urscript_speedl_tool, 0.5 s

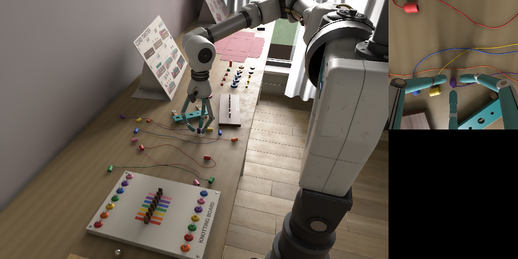R 20 623 861, 0 100 0, -67 0 74, 27, tips 0 -20 200, 17 10 199, -17 10 199. Base. Camera 645, 0 59 81, 100 -1 0

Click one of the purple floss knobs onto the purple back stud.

speedl(in_tool([0.000, 0.000, 0.000, 0.00, 0.00, 0.00]), a=5)
rq_move(231)
set_thumb([0.000, 0.011, -0.002])
set_index([-0.008, -0.004, -0.001])
set_middle([0.008, -0.005, -0.001])
set_base([0.000, 0.000, 0.000])
